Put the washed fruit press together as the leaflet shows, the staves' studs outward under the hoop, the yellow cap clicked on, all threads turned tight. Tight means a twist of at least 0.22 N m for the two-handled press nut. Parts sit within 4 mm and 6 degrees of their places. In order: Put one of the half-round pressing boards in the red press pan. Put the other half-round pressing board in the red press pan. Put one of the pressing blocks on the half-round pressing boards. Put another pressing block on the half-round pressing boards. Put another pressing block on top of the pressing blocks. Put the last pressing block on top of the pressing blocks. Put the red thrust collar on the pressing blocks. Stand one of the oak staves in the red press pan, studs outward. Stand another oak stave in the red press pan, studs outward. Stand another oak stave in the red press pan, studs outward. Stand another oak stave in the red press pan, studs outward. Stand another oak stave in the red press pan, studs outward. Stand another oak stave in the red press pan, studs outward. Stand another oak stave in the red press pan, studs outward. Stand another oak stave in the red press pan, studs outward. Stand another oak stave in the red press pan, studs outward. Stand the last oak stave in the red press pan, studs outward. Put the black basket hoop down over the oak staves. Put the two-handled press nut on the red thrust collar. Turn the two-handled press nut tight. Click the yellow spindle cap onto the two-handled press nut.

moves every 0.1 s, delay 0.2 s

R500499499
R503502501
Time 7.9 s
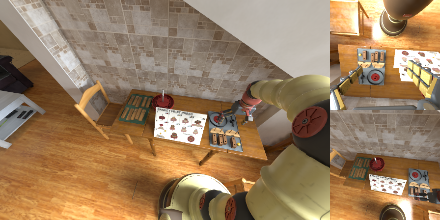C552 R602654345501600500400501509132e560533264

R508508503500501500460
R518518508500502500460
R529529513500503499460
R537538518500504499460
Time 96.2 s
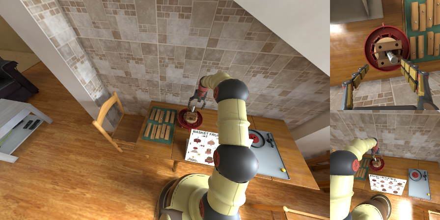C552 R570698414494600500405494531102e559573324

R563508485502510506460
R562510481503506504500
R560512479503502501500
R559514478503500499500
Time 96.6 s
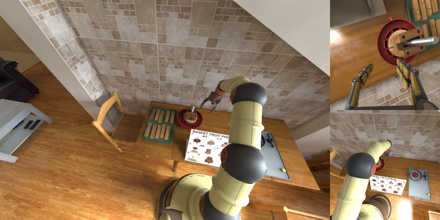C552 R595701409483598505414482548073e575575322

R558516477502498498500
R558517475502496497500
R558517475502495495500
R557517473501494495500
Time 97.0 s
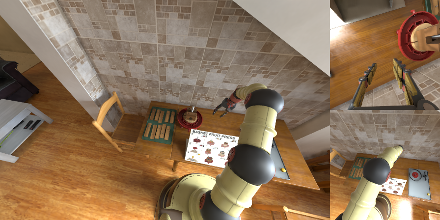C552 R621708400482598508414480546055e589579318

R556517473500494495500
R556518473500494494500
R555518473500493494500
R555518473499493494500
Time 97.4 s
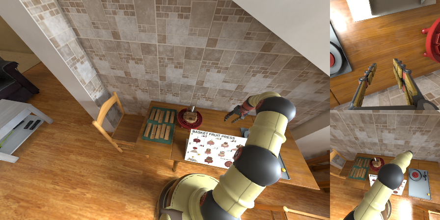C552 R646717389487599508409485538055e602586315

R556518473498493494500
R556518473498494495500
R556517472498494495500
R556516472498495495500
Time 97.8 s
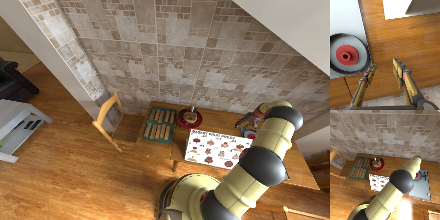C552 R671726377493600506405492529055e614595311

R555514474497496496500
R551512477497496496500
R537509483
R522505489499499498500
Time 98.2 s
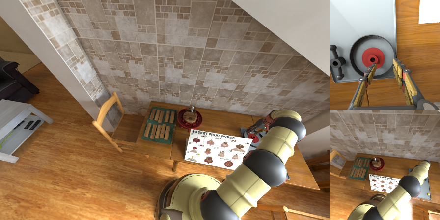C552 R695733366497600502403497522055e626608307

R509500495
hold
R499497500
hold
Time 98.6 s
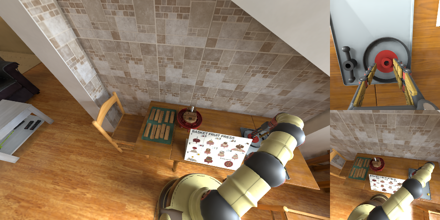C552 R704736362499600500402499520055e631616305

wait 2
R498498500
R497497500
hold
R498498499
